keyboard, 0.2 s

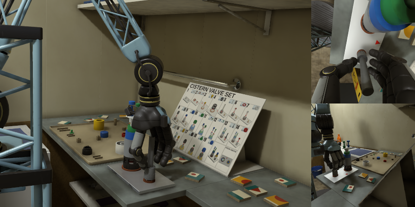R 8 364 962, 7 100 7, 69 -10 71, 34, tips 0 -28 176, 30 25 178, 0 29 178, -30 25 178. Base. Camera 447, 1 19 98, 100 -6 0

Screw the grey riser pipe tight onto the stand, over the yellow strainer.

> d1 r33 k2 q1 j3 x5 thumb 0 1 0 middle 0 0 1
